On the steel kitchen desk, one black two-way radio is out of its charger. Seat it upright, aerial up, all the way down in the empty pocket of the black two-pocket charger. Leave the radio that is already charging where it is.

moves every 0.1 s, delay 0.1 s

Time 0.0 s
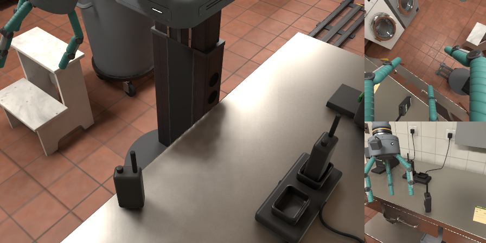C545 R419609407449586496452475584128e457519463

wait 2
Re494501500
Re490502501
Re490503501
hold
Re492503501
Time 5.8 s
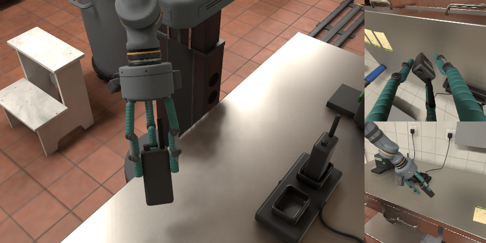C545 R489645367512583446482556581065e465541444

R552490498500483500500
R552492497500482500500
R554494496499482500500
R554496495499483501500
R553497494499483500500
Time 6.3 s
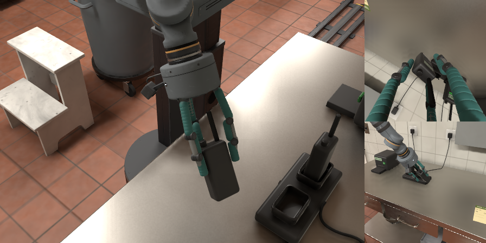C545 R518641365530583453456556570065e483535434

R553499493500483500500
R548500491500484500500
R541502491499486500500
R532502490499492500500
R524502490499497500500
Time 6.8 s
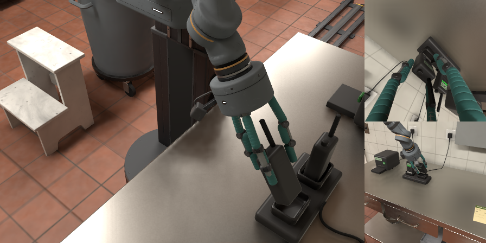C545 R543642361542583464437555554065e499540426

R517501491
R511501493
hold
hold
hold
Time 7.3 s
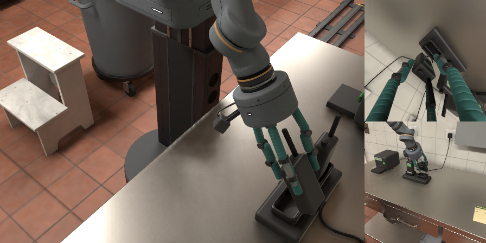C545 R550644357542583464436555553065e503542425

R500499500
hold
hold
hold
R500499501
R501499502 B502500500
